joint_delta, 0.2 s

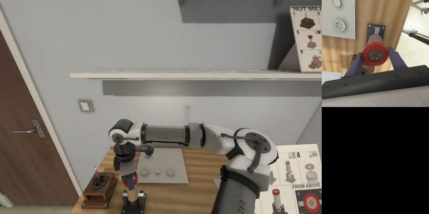R joints 44 110 -73 130 -64 89 154, 542 152 179, 0 0 -100, -91 -42 0, 60. Torso joints 627. Base. Camera 262 7 606, 92 7 -38, 8 -100 0

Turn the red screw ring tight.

R502504492503498491559504 T501 B500500500
